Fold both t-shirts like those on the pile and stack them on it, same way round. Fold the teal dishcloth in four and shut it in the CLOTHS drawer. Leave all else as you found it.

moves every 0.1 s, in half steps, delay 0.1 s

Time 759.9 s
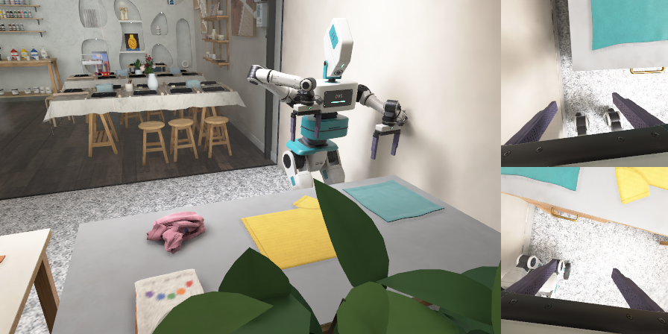C523 R566631646500600500409500458128e505558690 L674658660500600500409500458128e710621719

hold
B500500498
B501500492
B502500485
B503500477
L498500499 B504500469
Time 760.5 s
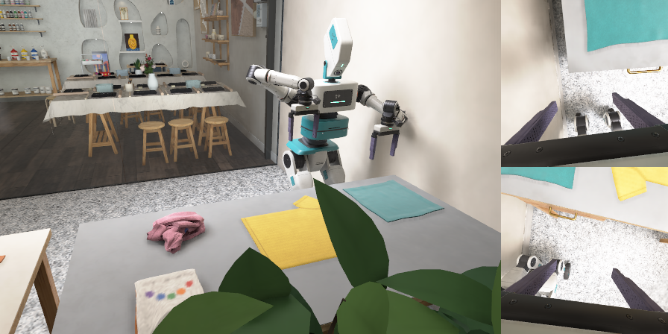C523 R562631647500600500408500462128e502558694 L669658656500600500408500462128e708621714

R497500501 B505500462
B506500456
B507500450
B507499444
L498500499 B508499438
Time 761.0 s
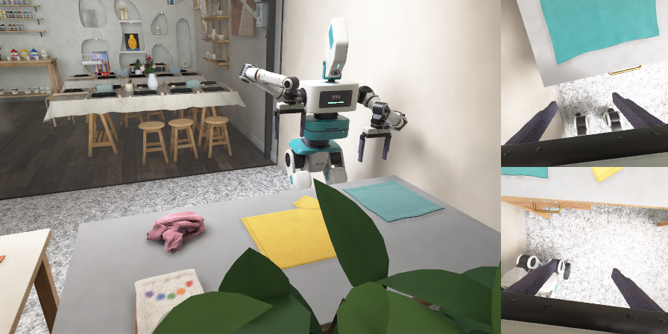C523 R544631654500600500403500477128e494558706 L652658645500600500403500477128e701621698

B509499434
B509500430
B509500426
R499500502 B510499423
B511499421
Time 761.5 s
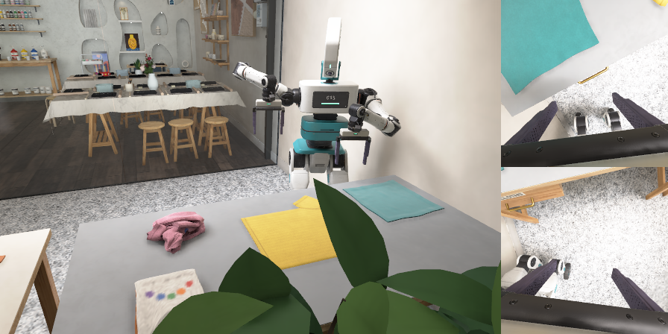C523 R515631673500600500400500507128e483558741 L616658633500600500400500507128e676621667

B511499420
B510499419
B510499419
B510500420
B510500422
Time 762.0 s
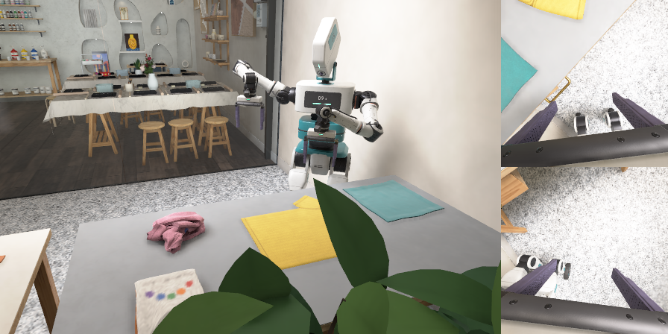C523 R493631701500600500407500537128e483558776 L576658632500600500407500538128e643621645

B510499424
B510499427
B509499430
B509500434
B508500440
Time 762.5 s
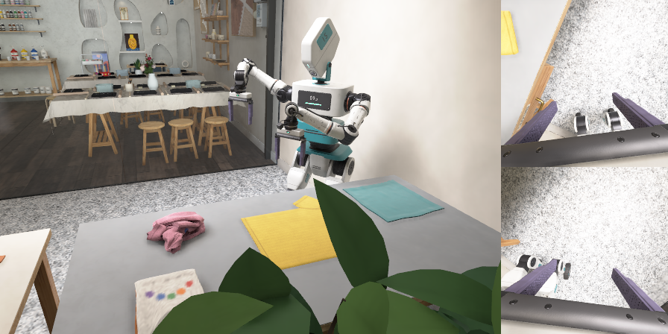C523 R482631728500600500420500560128e490558800 L544658640500600500420500560128e616621636

B507500445
B506499451
B506499457
R501500498 B505500464
L501500498 B504500471
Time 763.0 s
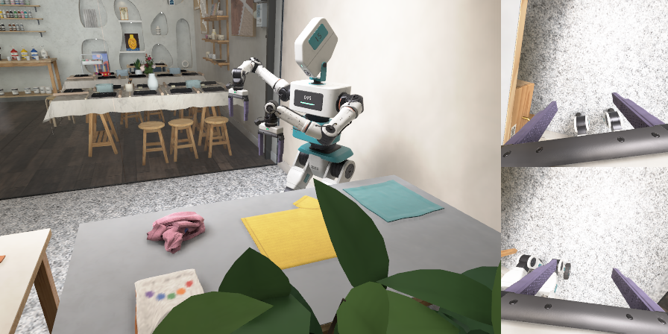C523 R478631750500600500433500574128e501558820 L522658652500600500433500574128e591621634

B503500478
B502500485
R498500499 L501500498 B501500493
B503500499
B509500501
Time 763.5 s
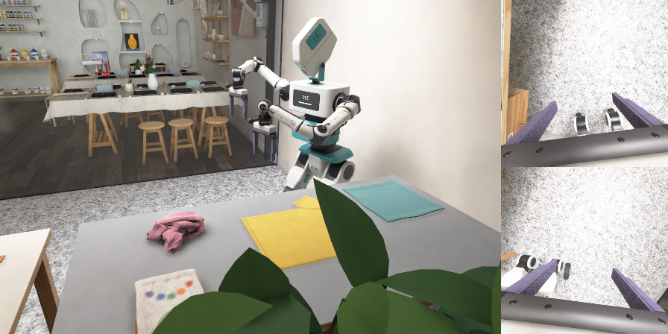C523 R478631757500600500438500578128e506558827 L516658656500600500438500578128e582621634

L500502500 B517500500
B526500499
B535500500
B542500500
B548500500
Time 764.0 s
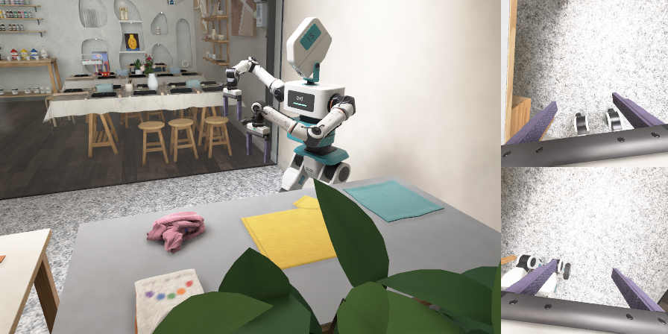C523 R467631748500600500437500578128e497558819 L506658647500600500438500578128e573621627

B553500499
B558500500
B562500500
B565500500
B567500499
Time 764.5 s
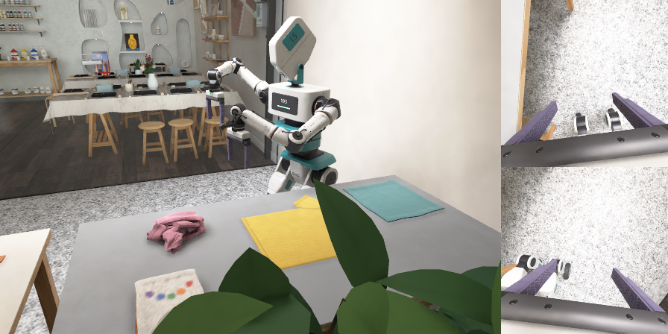C523 R442631728500600500438500578128e473558800 L481658627500600500438500578128e549621608

B568500500
B568500500
B567500500
B565500500
B561500500
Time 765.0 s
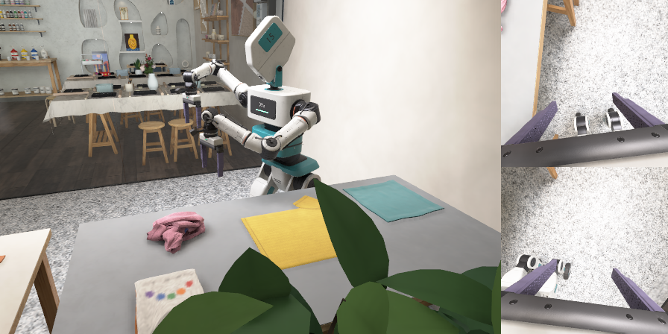C523 R412631705500600500438500578128e443558777 L451658603500600500438500578128e519621584

B557500499
B552500499
B546500500
B540500500
B533500500
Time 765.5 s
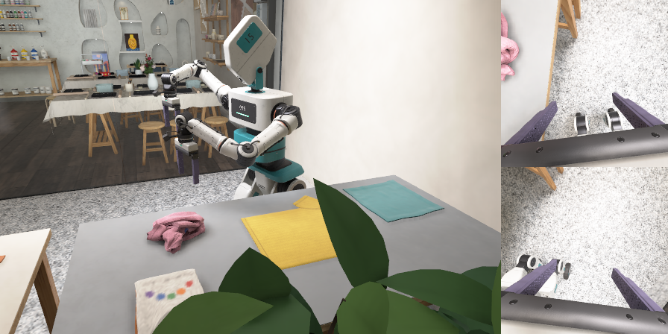C523 R389631686500600500438500578128e419558757 L427659585500600500438500578128e495621565

B524500500
B516500500
B508500500
B502500502
B501500508
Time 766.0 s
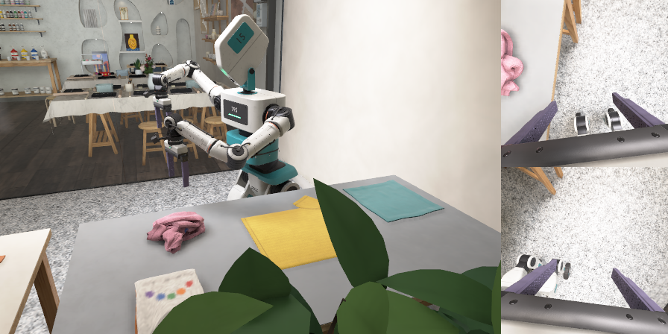C523 R381631680500600500438500578128e409558750 L420658579500600500438500578128e486621557

B502500517
B504500525
R499500497 B505500532
L501500498 B506500540
R501500498 B507500547
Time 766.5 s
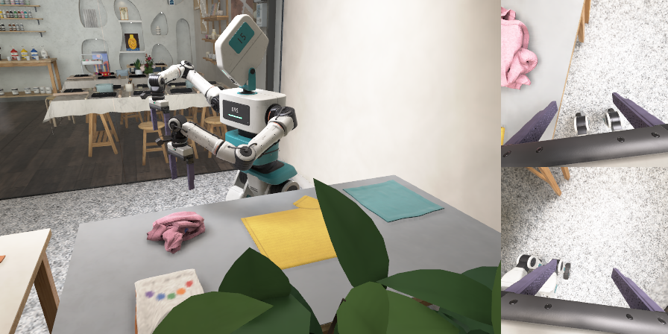C523 R379631668500600500431500572128e403558741 L427658570500600500431500572128e493621555

R501500498 B508501553
B509501559
B509500565
B510500569
R500500500 B510501573
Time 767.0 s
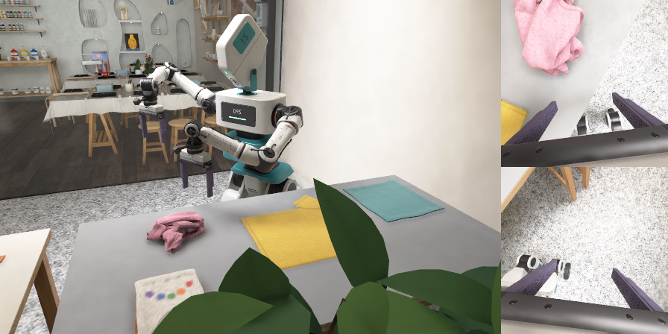C523 R380631631500600500415500552128e382557706 L450658549500600500415500553128e519621551

L501500498 B511501576
R501500498 L503500499 B511501578
B511501579
B511501580
B512501580
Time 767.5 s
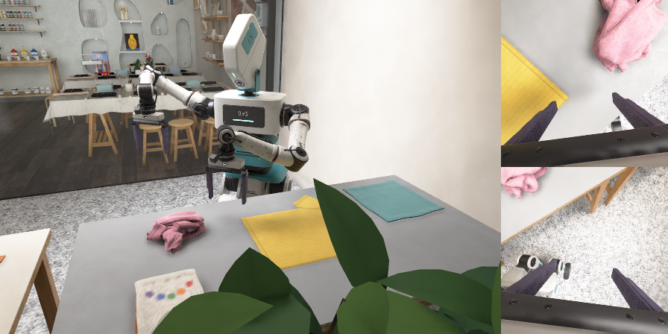C523 R390631593500600500404500527128e373557671 L481658534500600500404500528128e543621554

B511501579
B511501577
B510500574
B510500571
B510501567
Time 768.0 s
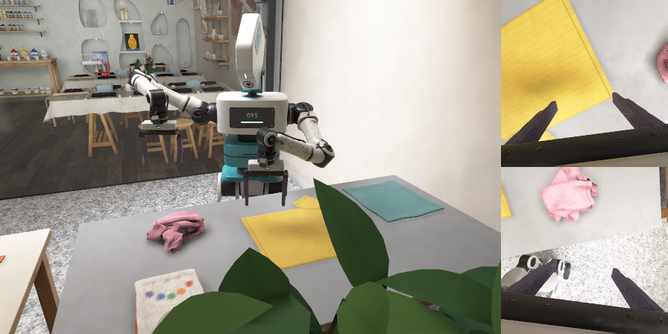C523 R413631557500600500400500498128e374557625 L517658527500600500400500498128e572621565

B509501561
B508500556
B507500550
L498500499 B506500543
B505500535
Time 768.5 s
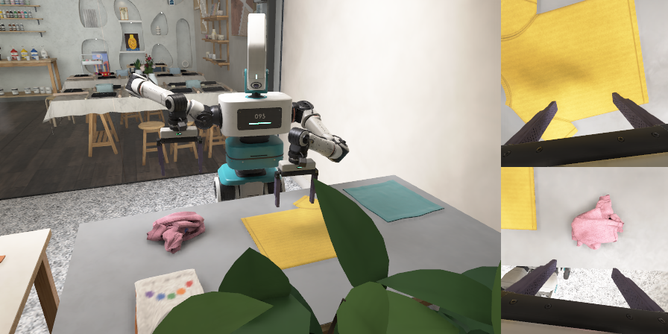C523 R438631534500600500403500474128e385557588 L546658529500600500403500474128e592621581

R499500502 B504500528
B503500520
B501500512
R497498501 L497500501
hold
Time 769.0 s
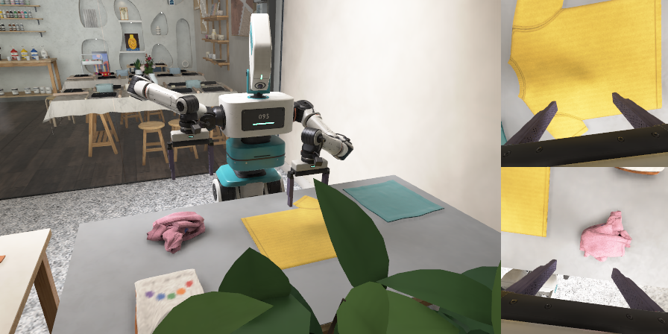C523 R446631529500600500405500468128e390558579 L554658532500600500405500468128e596621586

hold
hold
hold
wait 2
R507500497499504494500
R516498494499512487500
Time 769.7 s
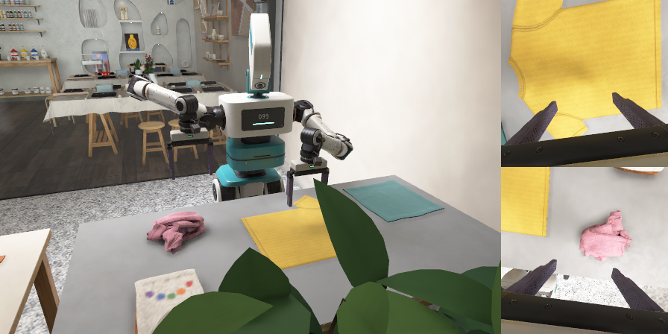C523 R445631530501600500405500468128e389558580 L553658532500600500405500468128e596621586

R527496489500518478500e491510506
R537492484500524471500e486512510
R546484478500532464500e481522511
R554474469501540455500e478530512
R559462457505546446500e476534515
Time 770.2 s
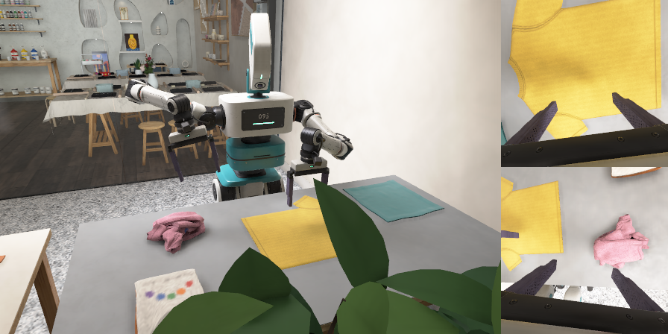C523 R457627524531595495405531496128e385563582 L553658532500600500405500468128e596621586

R561448447506552437500e474544514
R557430435510558430500e472552513
R547412421516560422500e476558508
R534398408522562416500e478564505
R513386396529564409500e482568502
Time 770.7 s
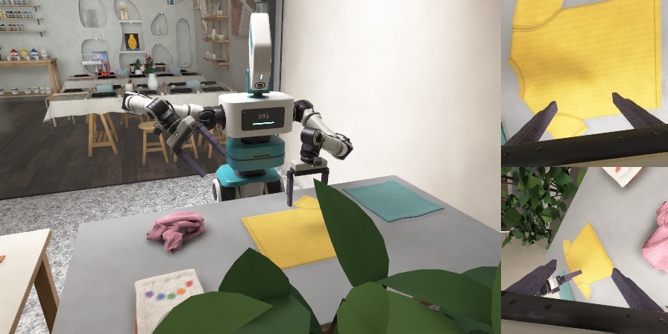C523 R470609507575562476450576541128e379574585 L553658532500600500405500468128e596621586

R484380386536564402500e486572500
R454382377540562395500e491578492
R427396371546558389500e498578484
R401420366552554384500e505578477
R384454364557548380500e513578473
